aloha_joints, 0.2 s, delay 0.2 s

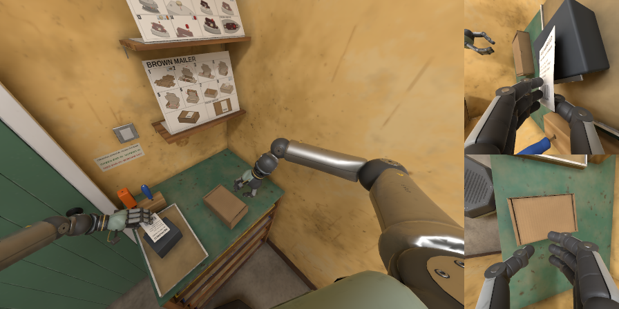R joints 63 52 -75 98 -63 -9 100, 562 -197 1022, 19 35 -92, 85 41 33, 22, tips 0 -21 145, 23 19 146, 0 19 146, -23 18 146. L joints 65 54 -105 69 -20 49 38, 565 251 969, 12 -84 -53, -7 53 -85, 0, tips 0 13 145, 23 -7 146, 0 -5 147, -23 -8 147. Torso joints 922. Base. Head -16 41. Camera 137 -23 1657, 72 -21 -66, -28 -96 0
[1.135, 0.941, -1.827, 1.205, -0.348, 0.852, 0.672, 0.00, 0.000, 0.013, 0.145, 0.023, -0.007, 0.146, 0.000, -0.005, 0.147, -0.023, -0.008, 0.147, 1.099, 0.905, -1.308, 1.713, -1.098, -0.159, 1.748, 0.18, 0.000, -0.021, 0.145, 0.023, 0.019, 0.146, 0.000, 0.019, 0.146, -0.023, 0.018, 0.146, 0.922, 0.000, 0.000, 0.000, -0.279, 0.714]

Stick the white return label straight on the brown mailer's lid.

[1.204, 0.974, -1.866, 1.252, -0.343, 0.862, 0.712, 0.00, 0.000, 0.007, 0.143, 0.023, -0.007, 0.145, 0.000, -0.004, 0.146, -0.023, -0.005, 0.146, 1.098, 0.904, -1.308, 1.712, -1.097, -0.159, 1.747, 0.18, 0.000, -0.022, 0.145, 0.023, 0.019, 0.146, 0.000, 0.019, 0.146, -0.023, 0.019, 0.146, 0.923, 0.000, 0.000, 0.000, -0.279, 0.715]
